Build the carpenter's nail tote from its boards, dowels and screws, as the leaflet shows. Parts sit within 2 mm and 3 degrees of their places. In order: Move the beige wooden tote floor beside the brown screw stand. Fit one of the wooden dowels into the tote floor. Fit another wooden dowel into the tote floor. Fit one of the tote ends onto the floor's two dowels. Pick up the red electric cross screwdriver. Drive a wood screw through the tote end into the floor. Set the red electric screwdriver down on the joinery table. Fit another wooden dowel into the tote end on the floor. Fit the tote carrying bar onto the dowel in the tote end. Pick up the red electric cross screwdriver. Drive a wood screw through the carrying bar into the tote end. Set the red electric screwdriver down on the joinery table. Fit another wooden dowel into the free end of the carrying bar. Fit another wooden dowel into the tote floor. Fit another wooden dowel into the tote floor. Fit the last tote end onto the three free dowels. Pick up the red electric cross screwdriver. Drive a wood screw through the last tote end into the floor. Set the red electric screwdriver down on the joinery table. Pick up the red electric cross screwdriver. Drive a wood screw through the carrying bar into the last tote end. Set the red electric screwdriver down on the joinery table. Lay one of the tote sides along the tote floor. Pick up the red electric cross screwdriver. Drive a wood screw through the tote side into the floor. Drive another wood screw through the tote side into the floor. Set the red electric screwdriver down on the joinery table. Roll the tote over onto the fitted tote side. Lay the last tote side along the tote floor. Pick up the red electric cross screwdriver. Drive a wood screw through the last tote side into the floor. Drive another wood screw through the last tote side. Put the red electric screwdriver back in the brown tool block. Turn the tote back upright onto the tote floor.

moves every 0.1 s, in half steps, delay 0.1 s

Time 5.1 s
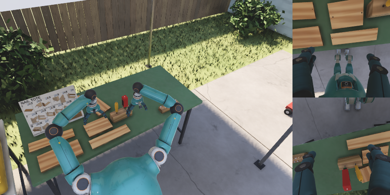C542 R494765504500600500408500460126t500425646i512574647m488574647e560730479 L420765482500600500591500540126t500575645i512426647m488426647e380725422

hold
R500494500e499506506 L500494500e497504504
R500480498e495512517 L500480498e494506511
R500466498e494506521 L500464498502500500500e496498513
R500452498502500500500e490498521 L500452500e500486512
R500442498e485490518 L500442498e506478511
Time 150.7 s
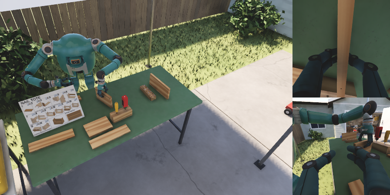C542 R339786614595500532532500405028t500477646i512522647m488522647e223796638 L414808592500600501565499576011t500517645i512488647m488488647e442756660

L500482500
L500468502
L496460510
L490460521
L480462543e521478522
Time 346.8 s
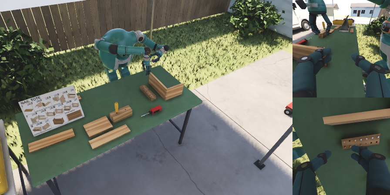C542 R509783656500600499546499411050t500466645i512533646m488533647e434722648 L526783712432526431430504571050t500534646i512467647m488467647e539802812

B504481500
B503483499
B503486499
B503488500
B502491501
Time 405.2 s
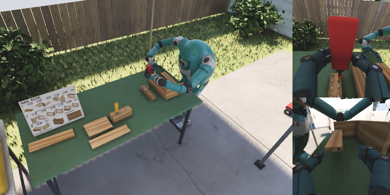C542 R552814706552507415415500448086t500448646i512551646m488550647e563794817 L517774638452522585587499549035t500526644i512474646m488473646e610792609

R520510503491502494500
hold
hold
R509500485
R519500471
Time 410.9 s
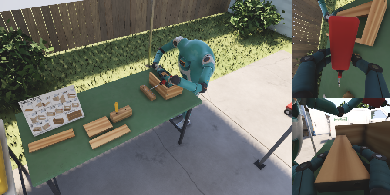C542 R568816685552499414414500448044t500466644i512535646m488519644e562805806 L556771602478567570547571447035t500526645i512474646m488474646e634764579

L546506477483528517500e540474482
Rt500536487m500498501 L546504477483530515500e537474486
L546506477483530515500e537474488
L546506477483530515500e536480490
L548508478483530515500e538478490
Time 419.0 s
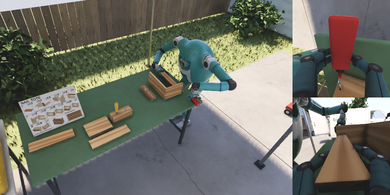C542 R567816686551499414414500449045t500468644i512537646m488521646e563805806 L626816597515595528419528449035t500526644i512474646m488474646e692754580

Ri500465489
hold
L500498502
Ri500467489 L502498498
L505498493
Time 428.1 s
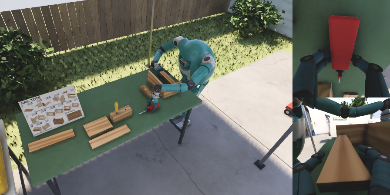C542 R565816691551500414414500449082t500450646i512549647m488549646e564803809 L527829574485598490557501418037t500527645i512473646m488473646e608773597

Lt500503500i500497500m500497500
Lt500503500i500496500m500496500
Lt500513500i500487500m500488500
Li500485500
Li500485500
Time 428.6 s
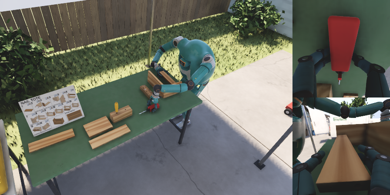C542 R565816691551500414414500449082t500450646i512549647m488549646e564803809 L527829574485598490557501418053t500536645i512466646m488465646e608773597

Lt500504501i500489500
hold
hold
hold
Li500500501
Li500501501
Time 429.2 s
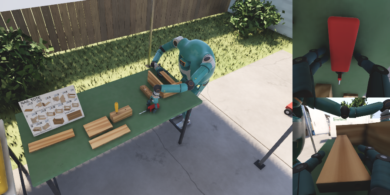C542 R565816691551500414414500449082t500450646i512549647m488549646e564803809 L527829574485598490557501418068t500542646i512454646m488459646e609773597

L498498500i500502501
L498484500i500503501
L500466500
L502446500i500503500
L506438503
L519436507i500502499
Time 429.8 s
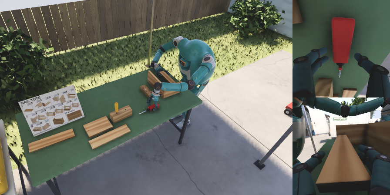C542 R565816691551500414414500449082t500450646i512549647m488549646e564803809 L528819574485598490557501418067t500542646i512458647m488459646e609769595

L534440512
L554442519i500501500
L569444526e562494456
L577446527
L578446528
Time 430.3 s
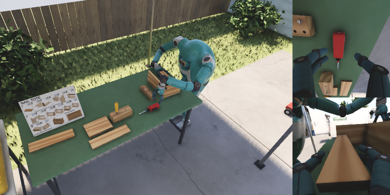C542 R565816691551500414414500449082t500450646i512549647m488549646e564803809 L542804580485598490557500418066t500542646i512459647m488459646e623767585

L576444529e563468464
L576446529e568442461
L573448527e567432467
L567454526e557446477
L552462519e541466487
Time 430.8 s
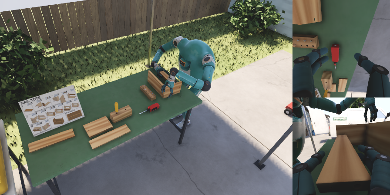C542 R565816691551500414414500449082t500450646i512549647m488549646e564803809 L562789588484598489557500418066t500542646i512459647m488459646e640755576

L534478512e528476491
L517488505e515482494
hold
hold
hold
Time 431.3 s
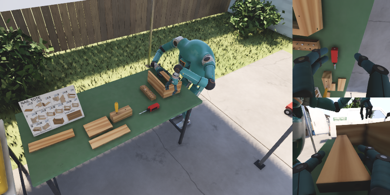C542 R565816691551500414414500449082t500450646i512549647m488549646e564803809 L567786589485598490557501418066t500542646i512459647m488459646e644751575

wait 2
R498500500 B499500500
R495500495 B497500500
R489500492 B494499501
R486500489 B491498502
R482498489 B488498502
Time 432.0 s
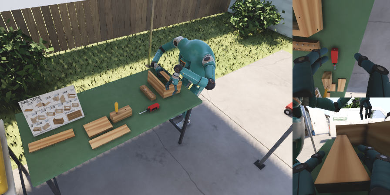C542 R565816690551500414414500449082t500450646i512549647m488549646e564804809 L568786590485598490557501418066t500542646i512459647m488459646e646751577

R480500486 B487498502
R480500484500502500500 B486498502
R480500484 L500500500 B487498502
R482500487 B488498501
R486500489 B491499501
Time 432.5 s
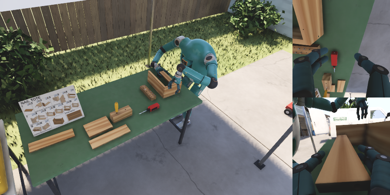C542 R565816691551500414414500449082t500450646i512549647m488549646e566805809 L575786595485598490558501418066t500542646i512459647m488459646e652751581

R489502492 B494499501
hold
hold
L507502509500514498500
L517504517499528496500
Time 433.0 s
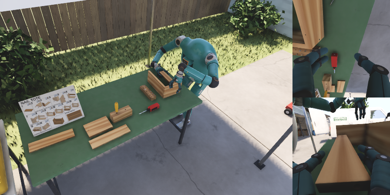C542 R565816691551500414414500449082t500450646i512549647m488549646e566805808 L577786596485598490557501418066t500542646i512459647m488459646e654751582

L523504522499534496500
L523504522499536496500
L522504524501536496500
L522504524501534494500
L522504524499534494500
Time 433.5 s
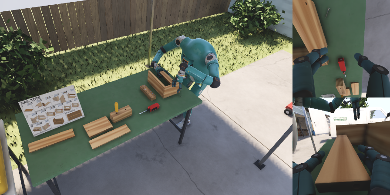C542 R565816691551500414414500449082t500450646i512549647m488549646e566805808 L583787602487599494528498404066t500542646i512459647m488459646e658751582

L523504522499536496500
L523504522499536496500
L523504522499536494500
L522504524501536494500
L522504524501536496500
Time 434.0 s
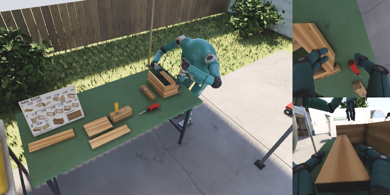C542 R565816691551500414414500449082t500450646i512549647m488549646e566805808 L589788609490599497494497400066t500542646i512459647m488459646e660751582

L521504522499534496500
L522504524499534494500
L522504524499536494500
L520504524501536496500e506486499
L520504524501536496500e508474499
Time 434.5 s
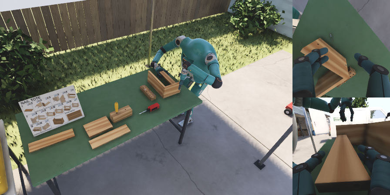C542 R565816691551500414414500449082t500450646i512549647m488549646e566805808 L595789615494600499462497408066t500542646i512459647m488459646e661750581

L523504522499534496500
L522504524499534494500
L523506522499534494500
L521504522501534496500
L519504519501530496500
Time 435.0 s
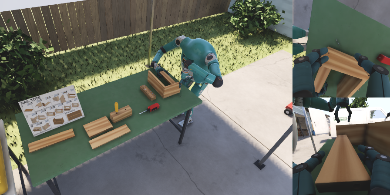C542 R565816691551500414414500449082t500450646i512549647m488549646e566805808 L601791622498600500434499425066t500542646i512459647m488459646e662749581

L510502512500518498500
hold
L500500500
L500500500500500498500
hold
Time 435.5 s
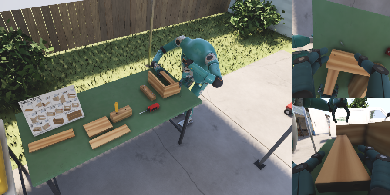C542 R565816691551500414414500449082t500450646i512549647m488549646e566805808 L603791624500600500426500433066t500542646i512459647m488459646e662749581

hold
hold
Lt500505501i500495501m500495501
Lt500515503i500484503m500484503
Lt500524502i500474501m500475502
Lt500526499i500473499m500476500
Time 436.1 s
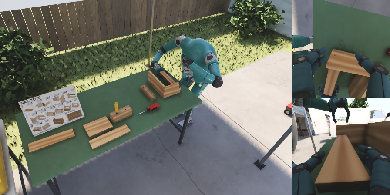C542 R565816691551500414414500449082t500450646i512549647m488549646e566805808 L603791624500600500426500433085t500552648i512449649m488449649e661749581

Li500482497m500481497
Lt500510498i500491498
Lt500504499
Lt500502499
Lt500496499i500504500m500504500
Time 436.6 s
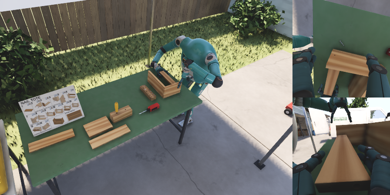C542 R565816691551500414414500449082t500450646i512549647m488549646e566805808 L603791624500600500426500433126t500575646i512426647m488426646e661749581

Lt500488499i500512500m500513500
hold
Lt500490500i500510500m500511500
Lt500493500i500510499m500511500
Lt500494500i500510499m500512500
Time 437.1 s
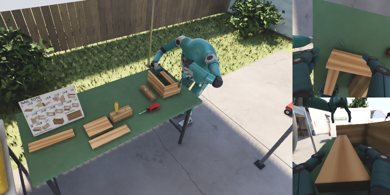C542 R565816691551500414414500449082t500450646i512549647m488549646e566805808 L603791624500600500426500433104t500561646i512440647m488441647e661749581

Lt500495500i500511500m500512500
Lt500494500i500512498m500512497
Lt500493500i500512494m500512492
Lt500492500i500512490m500513487
Lt500491499i500513486m500512487
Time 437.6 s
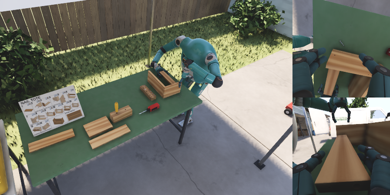C542 R565816691551500414414500449082t500450646i512549647m488549646e566805808 L603791624500600500426500433075t500552646i512459643m488461642e661749581

Lt500491495i500512489m500510491
Lt500491492i500511494m500510496
Lt500490488i500510498m500510499
Lt500488488i500512500m500511500
Lt500490492i500505500m500505500
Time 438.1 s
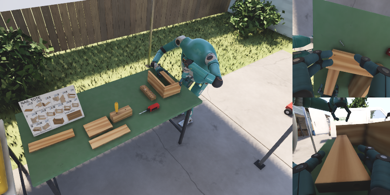C542 R565816691551500414414500449082t500450646i512549647m488549646e566805808 L603791624500600500426500433043t500536636i512476631m488477631e661749581

Lt500492496i500505500m500505500
Lt500494499i500503500
Lt500495500
Lt500492500i500502500
hold
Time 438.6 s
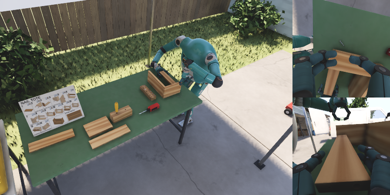C542 R565816691551500414414500449082t500450646i512549647m488549646e566805808 L603791624500600500426500433025t500525630i512483631m488483631e661749581

Lt500494500
Lt500500499i500501499m500501499
Lt500497497i500504498m500504498
Lt500499499i500501499m500501499
Lt500496499i500503499m500503499
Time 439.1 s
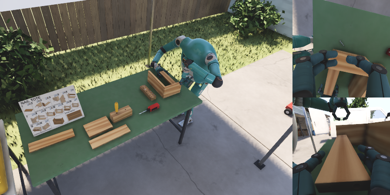C542 R565816691551500414414500449082t500450646i512549647m488549646e566805808 L603791624500600500426500433016t500519628i512486630m488485630e661749581

Lt500499501i500498501m500498501
Lt500500501
hold
L500502500
L500516500
L502534500
L502554500
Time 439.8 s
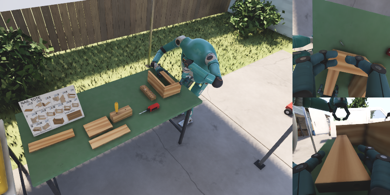C542 R565816691551500414414500449082t500450646i512549647m488549646e566805808 L603793624500600500426500433016t500517629i512484630m488484630e662751581

L500570500500500502500
L500584500
L500588500
L500584500
L500574500
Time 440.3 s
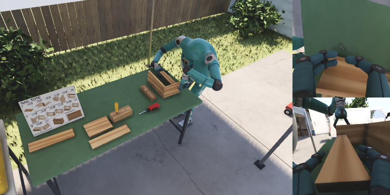C542 R565816691551500414414500449082t500450646i512549647m488549646e566805808 L603814624500600500426500433016t500517629i512484630m488484630e664762582

L500558500
L500538500
L500520500
hold
hold
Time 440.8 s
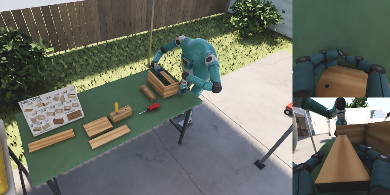C542 R565816691551500414414500449082t500450646i512549647m488549646e566805808 L603825624500600500426500433016t500517629i512484630m488484630e665766583

hold
L502508500500504500500
L504516501500508500500
L506522499500510500500
L504520499500510500500
L502518500500508500500
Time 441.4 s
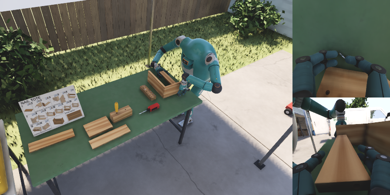C542 R565816691551500414414500449082t500450646i512549647m488549646e566805808 L604829624500600500422500437016t500517629i512484630m488484630e666768583

L502514500
L500512500
L500510500
L500510500
L500510500
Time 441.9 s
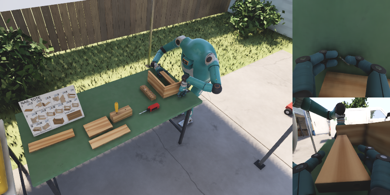C542 R565816691551500414414500449082t500450646i512549647m488549646e566805808 L604832624500600500420500439016t500517629i512484630m488484630e667769584

L500508500
hold
hold
hold
Lt500495500i500505500m500505500
hold
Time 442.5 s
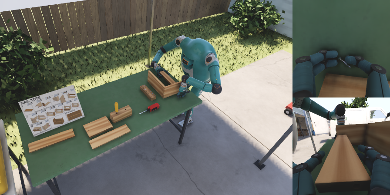C542 R565816691551500414414500449082t500450646i512549647m488549646e566805808 L604834624500600500420500439015t500517629i512485630m488485631e667770584

Lm500505500
Lt500497500i500505500m500505500
Lt500497500i500505500m500505500
Lt500497500i500505500m500505500
Lt500496500i500505500m500505500
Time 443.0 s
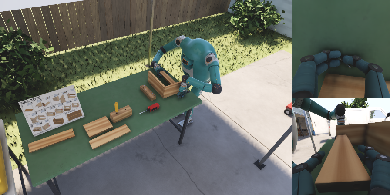C542 R565816691551500414414500449082t500450646i512549647m488549646e566805808 L604834624500600500420500439001t500511629i512492630m488492631e667770584

Lt500496500
Lt500496500
Lt500500499i500500499
Lt500498498i500501499m500504498
Lm500504497
